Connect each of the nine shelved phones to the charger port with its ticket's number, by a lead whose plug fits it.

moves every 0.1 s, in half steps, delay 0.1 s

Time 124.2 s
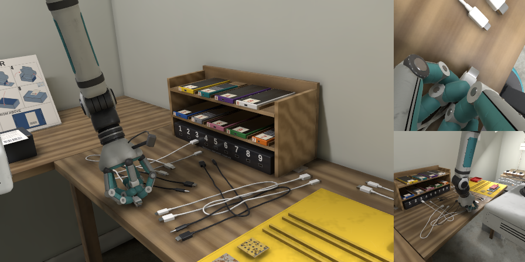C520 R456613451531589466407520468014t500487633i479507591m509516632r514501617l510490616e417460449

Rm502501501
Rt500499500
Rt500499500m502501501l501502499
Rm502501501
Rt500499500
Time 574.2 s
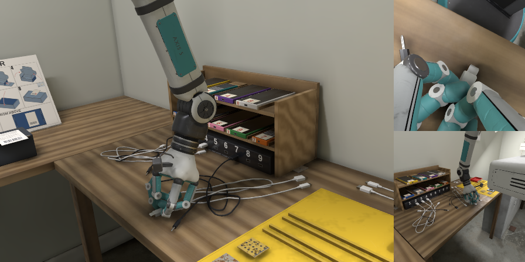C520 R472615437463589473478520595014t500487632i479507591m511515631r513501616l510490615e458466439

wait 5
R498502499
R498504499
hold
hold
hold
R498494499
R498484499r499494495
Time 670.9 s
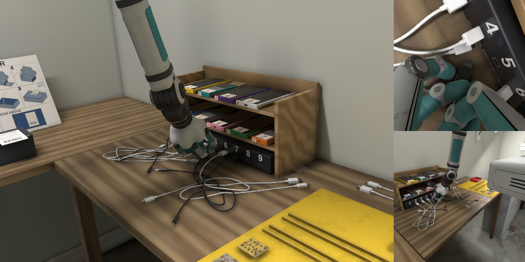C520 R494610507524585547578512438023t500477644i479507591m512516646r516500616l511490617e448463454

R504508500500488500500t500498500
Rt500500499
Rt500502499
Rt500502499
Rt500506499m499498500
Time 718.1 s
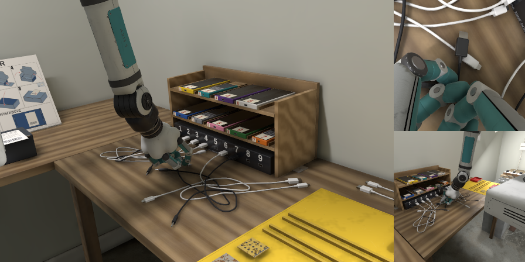C520 R478609491529584546570514430018t500484636i479507591m513518646r514502616l510490616e436459445

R499500502498494499500t500500502r497485483l506514484
R500502504496486500500t500499501
R501502510493478501500l506514484
R502504513491474500500
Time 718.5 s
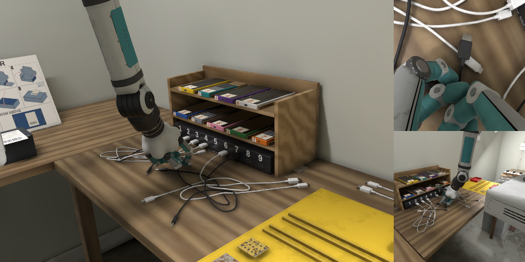C520 R478609492526585546575512435018t500484637i479507591m513518646r513501616l510490615e436459445

R501506510494478499500
R501506507496486500500t500500501
R501502507
R501500510
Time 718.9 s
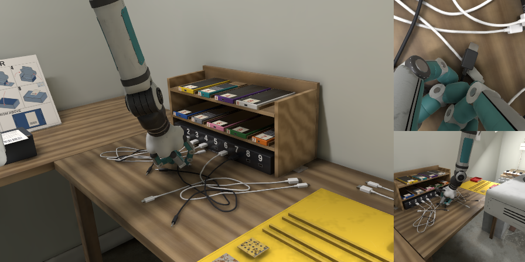C520 R478611495520587545584509446018t500484638i479507590m513518646r513501615l510490615e437461446

R500498509
R500498509m501501501
R501498510t500500501m502502502
R501498507
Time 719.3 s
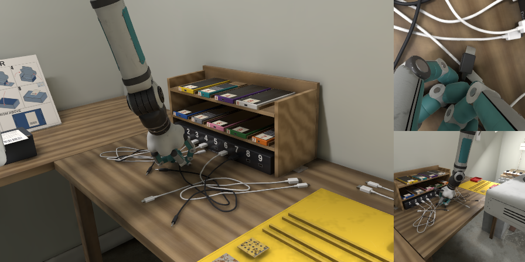C520 R478611498520587545584509446018t500484638i479507590m513518647r513501615l510491615e437461448

Rt500499501
hold
R500500496t500499501m499500499
R499500493m498500498
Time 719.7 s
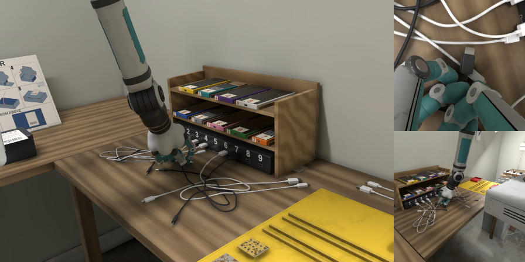C520 R478611498520587545584509446020t500483639i479507590m514519648r513501615l510490615e436461448

R498498495m498499498
hold
Rt500499501m501500501
Rm501500501
Rt500489502m504505501
Rt500480502
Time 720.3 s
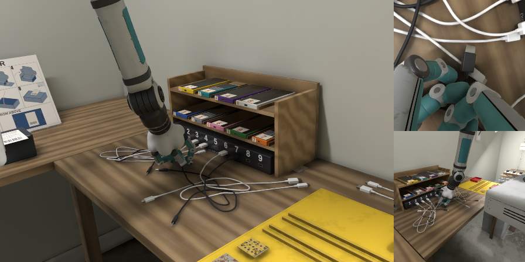C520 R478611498520587545584509446020t500482641i479507590m513518647r513501615l510491615e437461448

Rt500479502m503504500
Rt500485502
Rt500492501
hold
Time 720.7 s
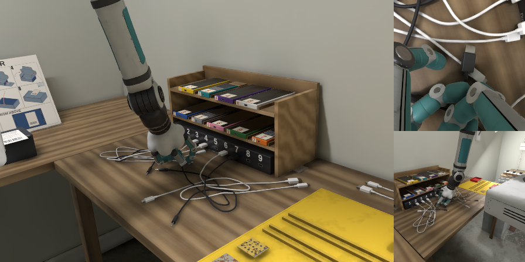C520 R478611498520587545584509446038t500460643i479507590m516523647r513501615l510490615e437461448

Rt500498501
Rt500498501
Rt500498501
Rt500497501
hold
Rt500498501
hold
Rt500495501m495494500
Rt500518500
Rt500523501
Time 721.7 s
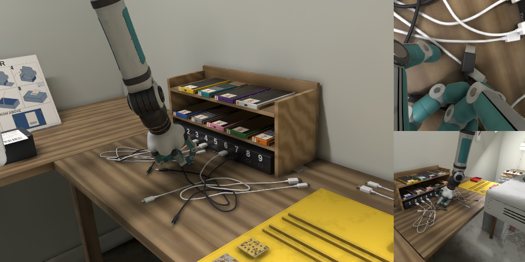C520 R478611498520587545584509446043t500452646i479507590m516522647r513501615l510491615e437461448

Rt500522500
hold
Rm500499500
hold
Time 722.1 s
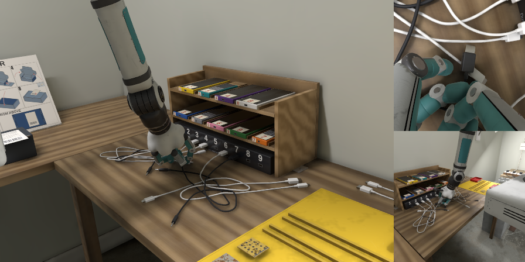C520 R478611498520587545584509446023t500475647i479507590m512517647r513501615l510491615e437461448

Rt500501499
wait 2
R502498501503498499500t500501499r499495496l502504496
R503498502504496497500t500501499
R505500503505496498500t500501499
R504500505t500501499r499496496l502504496
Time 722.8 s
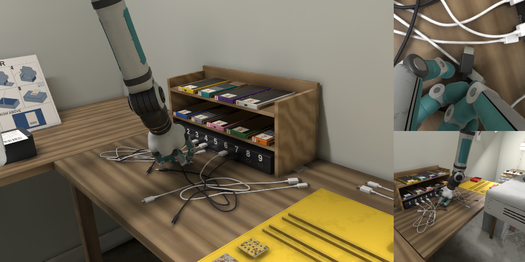C520 R479611498520586547585509447021t500478645i479507591m512516647r513501616l510490615e437462448

R502500501502498501500t500501499
Rt500502498m501501500
hold
Rm501502501
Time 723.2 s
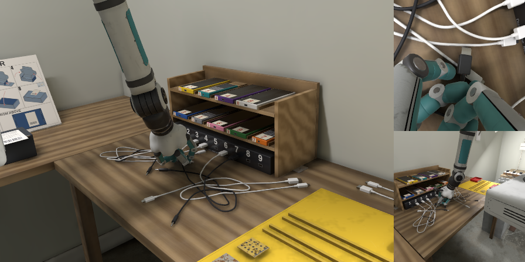C520 R479611499519585549585510449020t500479644i479507591m512516646r513502616l510490615e438462447

Rt500502502
Rt500502502m498498500
hold
Rt500502502
Rt500502501
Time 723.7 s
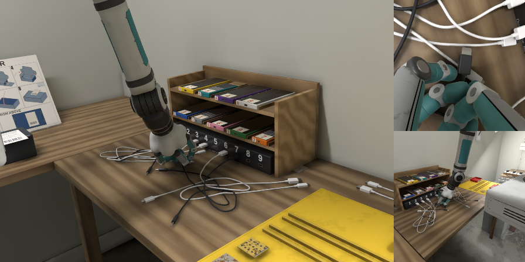C520 R479611499519585549585510449017t500482645i479507591m511515646r513502616l510490615e438462447

Rt500502501
Rt500502501m499499500
Rt500502501
Rt500503500
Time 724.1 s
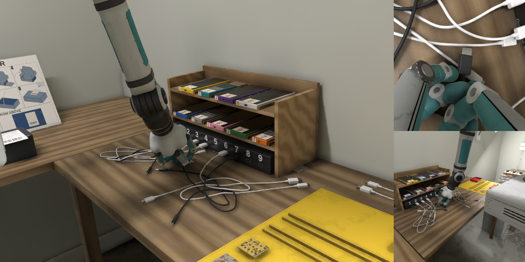C520 R479611499519585549585510449014t500485647i479507591m510513646r513502616l510490615e438462447

Rt500505499m499499500
Rt500506498
Rt500506498m499499500
Rt500506497
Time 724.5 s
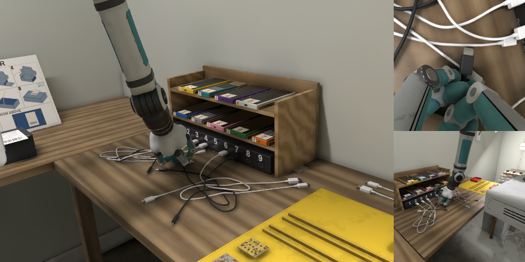C520 R479611499519585549585510449009t500491645i479507591m509512646r513502616l510490615e438462447

Rt500506497m499499500
Rm499499500
Rm499499500
Rm499499500
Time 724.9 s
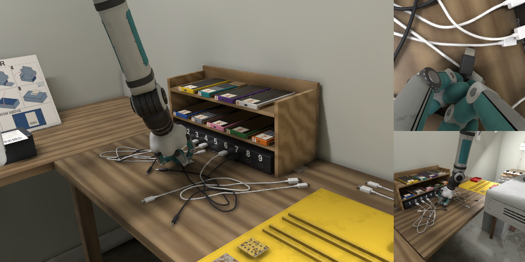C520 R479611499519585549585510449006t500494644i479507591m508511646r513502616l510491615e438462447

Rm499499500l502504496
hold
hold
hold
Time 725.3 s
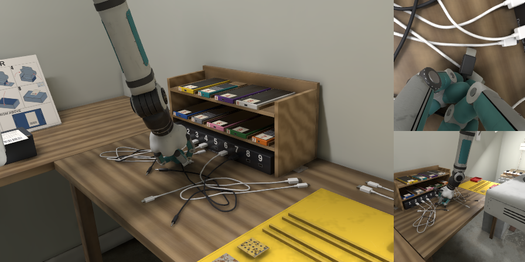C520 R479611499519585549585510449006t500494644i479507591m507511646r513502616l510491615e438462447

hold
hold
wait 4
R500496500
R500492500
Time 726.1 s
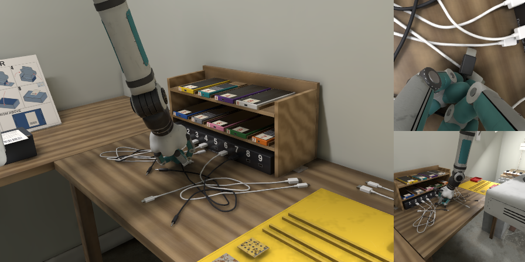C520 R479611499519585548585510449006t500494644i479507591m507511646r513502616l510491615e438462447

R499488497
R497488496
R499490497
hold
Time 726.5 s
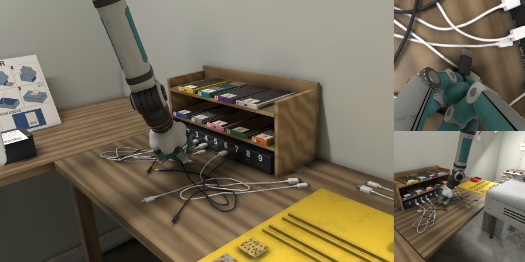C520 R479609499519585549585510449006t500494644i479507591m507511646r513502616l510491615e437461447

hold
hold
hold
hold
R498492495501506498500
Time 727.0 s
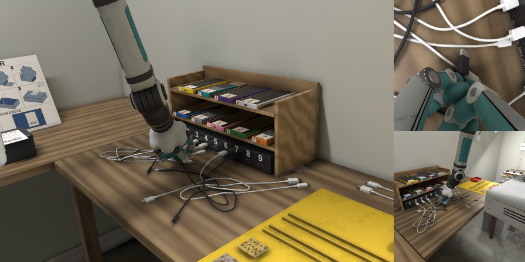C520 R480609499519585549585510449006t500494644i479507591m507511646r513502616l510491615e437461447

R497488489501514498500
R496486482501522498500
R497486476499526497500
R498488467499526497500
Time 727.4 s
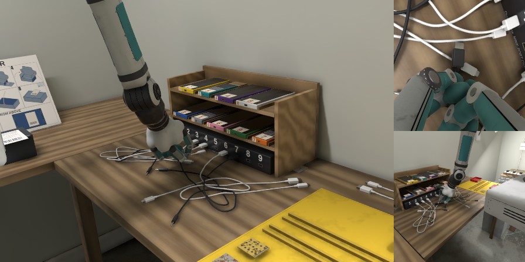C520 R479606496527585545577509436005t500494644i479507591m507510646r513502616l510491615e434458446

R498494462501526498500
R501498462500528500500
R502498464500526500500
R498498478500520500500
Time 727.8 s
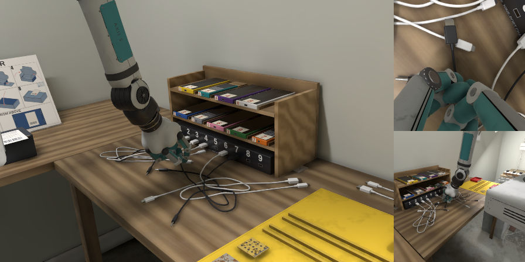C520 R480606489535585540564509424005t500494644i479507591m507510646r513502616l510491615e433456445

R500498496500516500500
R502498513500510500500
R503498524
R501500530500502500500
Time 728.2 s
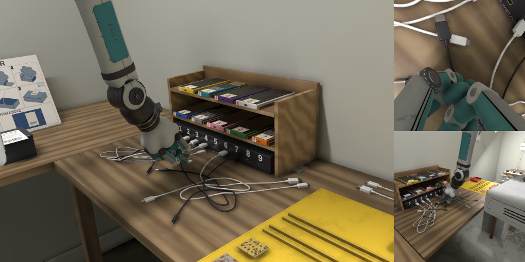C520 R480606489539585536556509418005t500494644i479507591m507510646r513502616l510491615e431456447

R501500530500504500500
R503498524
R502496517
hold
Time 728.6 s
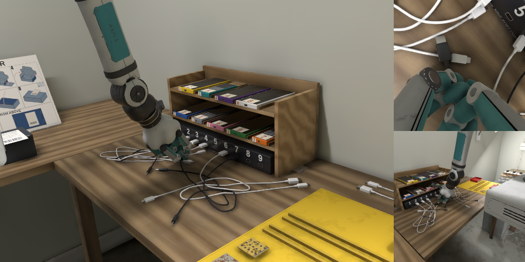C520 R481606496540585535555509417005t500494644i479507591m507510646r513502616l510491615e430457450

R500498500
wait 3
Rt500496501m502502500
hold
Rt500496501
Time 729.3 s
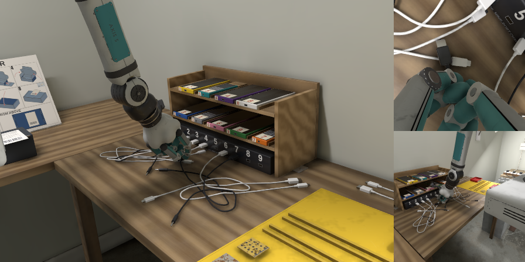C520 R481606496540585535555509417007t500492644i479507591m508511646r513502616l510491615e430457451

Rt500496501m501502500
Rt500496501m501502500
Rt500496501m501502500
Rt500496501m502502500
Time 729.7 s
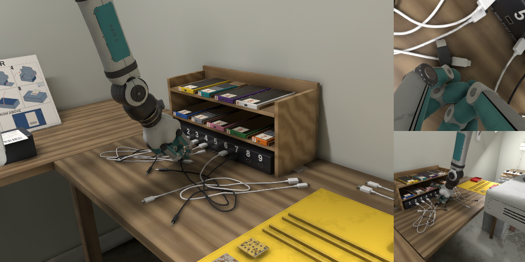C520 R481606496540585535555509417012t500487646i479507591m509513646r513502616l510491615e430457451

Rt500496501
Rt500496501m502502500
Rt500496500
Rt500496500m502502500
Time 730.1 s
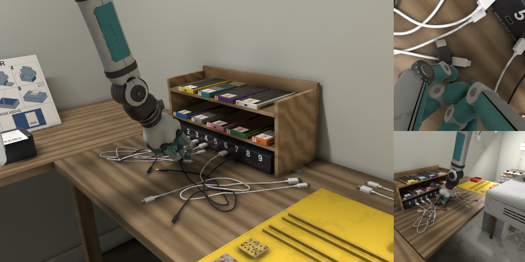C520 R481606496540585535555509417017t500482647i479507591m511515646r513502616l510491615e430457451

Rt500496500m502503500
Rm502503501
R499498502500494500500t500499499m502503501
R497500505498486499500t500501499
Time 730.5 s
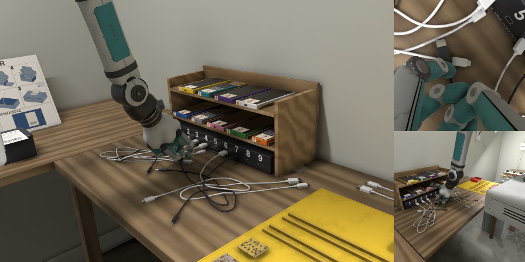C520 R481606497539585535555509417023t500478647i479507591m513518646r513502616l510491615e430457451

R498502508498476499500
R496502511500468500500t500502498
R495502513500466500500t500502499
R495502513498466499500t500502499
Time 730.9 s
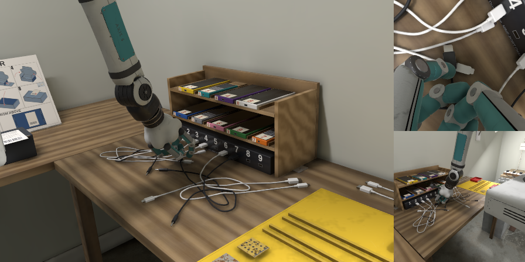C520 R480607499533585541568508427023t500479645i479507591m514519647r513502616l510491615e431458450

R497502514498466499500t500502498
R495502513498466499500t500501499
R496504511498468499500t500501499
R495506509500474500500t500501499
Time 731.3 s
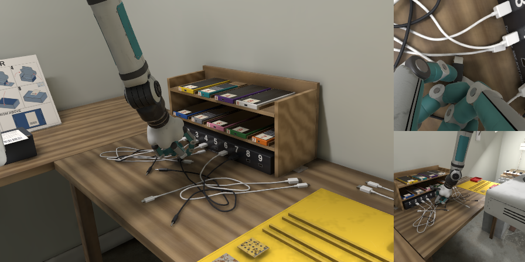C520 R479608503522586547586506449021t500482643i479507591m514519647r513502616l510491615e435460449

R497510505500482500500
R498512503
R497510501t500498500
R498508499501498498500t500497500
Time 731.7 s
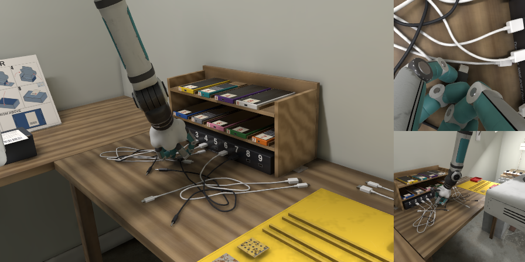C520 R478610505516586549591506459021t500483642i479507591m514519647r513502616l510491615e437463450

hold
hold
hold
R499498497t500501499
Rt500507498m498498500
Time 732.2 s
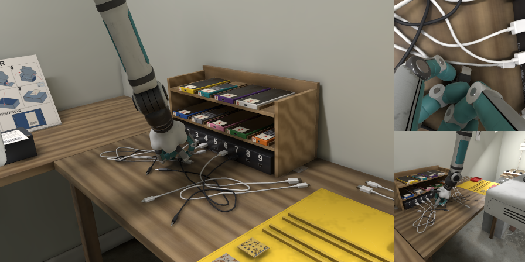C520 R478611505517586549591505460022t500480642i479507591m514519647r513502616l510491615e437463450

hold
Rt500506498
Rt500506498m499498500
Rt500506498m499498500
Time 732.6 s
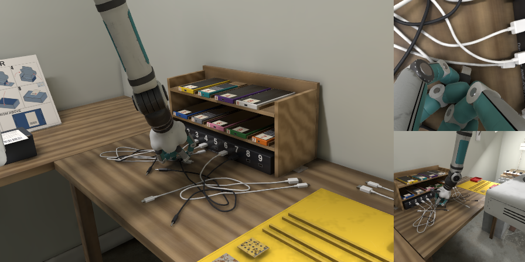C520 R478611505517586549591505460016t500487640i479507591m513518647r513502616l510491615e437463450

Rt500506498m499498500
Rt500506497m498498500
Rt500507496
Rt500507496m499498500
